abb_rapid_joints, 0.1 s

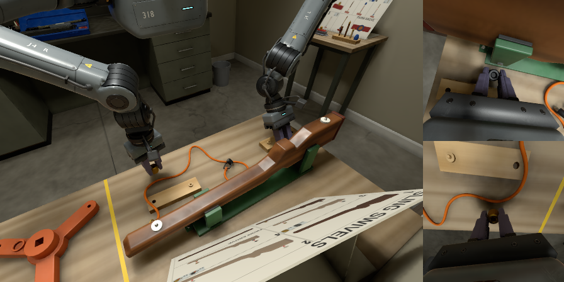R joints 92 45 -125 118 -59 -14 -35, 365 -234 50, 0 0 -100, 23 -97 0, 24. L joints 86 37 -124 109 -43 -44 -25, 501 192 42, 53 3 -85, 6 -100 0, 23. Torso joints 589. Camera 813 -254 528, -65 33 -68, 50 87 -5
T_ROB_R: MoveAbsJ [92.0,45.1,-124.7,117.9,-59.3,-13.6,-34.7], vmax, fine, tool0;
T_ROB_R: g_MoveTo 23.9;
T_ROB_L: MoveAbsJ [86.0,37.1,-124.1,109.0,-42.5,-44.1,-24.9], vmax, fine, tool0;
T_ROB_L: g_MoveTo 22.7;
Set_torso [588.9];

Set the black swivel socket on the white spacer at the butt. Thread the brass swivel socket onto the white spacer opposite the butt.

T_ROB_R: MoveAbsJ [95.7,45.7,-124.2,116.5,-60.9,-9.2,-45.2], vmax, fine, tool0;
T_ROB_R: g_MoveTo 0.0;
T_ROB_L: MoveAbsJ [87.9,38.4,-122.7,111.2,-46.1,-43.5,-23.1], vmax, fine, tool0;
T_ROB_L: g_MoveTo 0.1;
